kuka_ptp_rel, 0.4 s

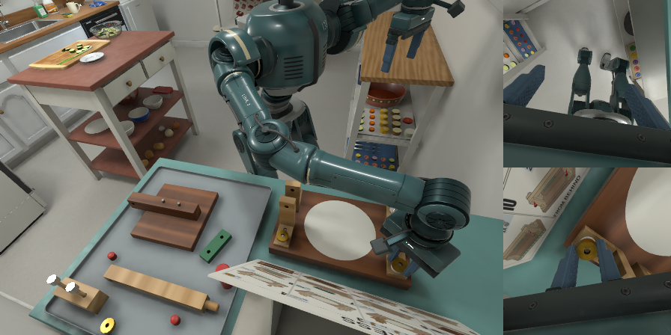R joints 80 21 -73 45 -105 92 -62, 629 -220 76, 0 3 -100, -100 9 0, 26. L joints 125 49 -91 124 -57 98 -103, 313 163 286, 0 0 -100, 0 -100 0, 110. Torso joints 414. Base. Camera 663 -563 613, -61 36 -70, 59 80 -10

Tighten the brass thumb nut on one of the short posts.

R: PTP_REL {A1 -1.00, A2 0.78, A3 1.69, A4 2.40, A5 -1.82, A6 0.04, A7 47.20}
R: GRIP(20.3)
